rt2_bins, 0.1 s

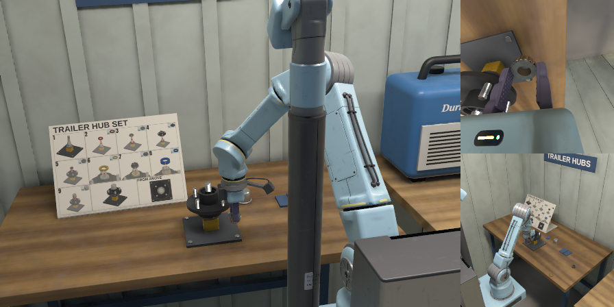R 458 213 115, 0 0 -100, -100 1 0, 37. Base. Camera -688 385 791, 91 -13 -39, -16 -99 -4

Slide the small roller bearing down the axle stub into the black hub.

0 138 133 142 128 128 128 157 128 128 128
